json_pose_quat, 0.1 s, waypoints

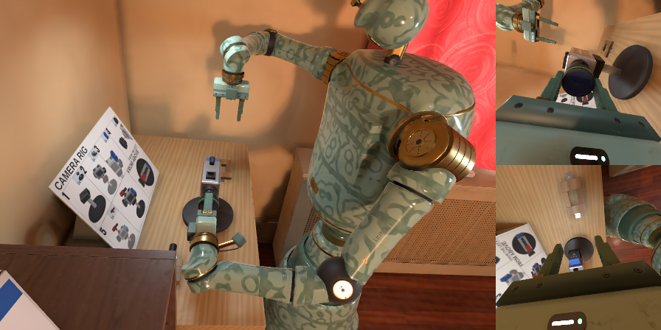R 401 -246 282, 1 0 -100, -100 8 -1, 60. L 468 59 157, -9 -100 1, -2 -1 -100, 55. Base. Camera 514 678 734, -18 -80 -57, -98 13 13
{"right": {"position": [0.401, -0.246, 0.282], "rotation": [0.002, -0.678, 0.735, -0.003], "gripper": 0.060}, "left": {"position": [0.468, 0.059, 0.157], "rotation": [0.040, -0.023, -0.704, 0.709], "gripper": 0.055}, "base": [0.000, 0.000, 0.000]}

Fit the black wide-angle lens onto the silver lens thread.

{"right": {"position": [0.401, -0.245, 0.282], "rotation": [0.006, -0.678, 0.735, 0.000]}, "left": {"position": [0.468, 0.044, 0.155], "rotation": [0.031, -0.027, -0.705, 0.708], "gripper": 0.045}, "base": [0.000, 0.000, -0.001]}
